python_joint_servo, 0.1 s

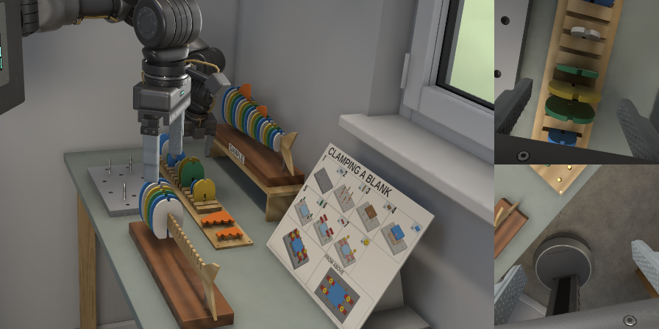R joints 129 21 -128 85 -71 38 147, 581 -252 443, 0 0 -100, 0 -100 0, 110. L joints 91 65 -126 86 -68 -6 55, 396 618 118, -15 23 -96, 83 55 0, 89. Torso joints 835. Base. Camera 870 -1209 835, -16 92 -37, 98 19 7
right.servo_j([2.248, 0.370, -2.241, 1.479, -1.248, 0.656, 2.573])
right.gripper.move(0.110)
left.servo_j([1.591, 1.138, -2.204, 1.493, -1.185, -0.108, 0.962])
left.gripper.move(0.089)
torso.move(0.835)
base.move(0.000, 0.000, 0.000)

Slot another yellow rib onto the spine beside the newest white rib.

right.servo_j([2.245, 0.371, -2.241, 1.480, -1.246, 0.654, 2.574])
left.servo_j([1.471, 1.105, -2.162, 1.424, -1.114, -0.119, 0.943])
torso.move(0.836)
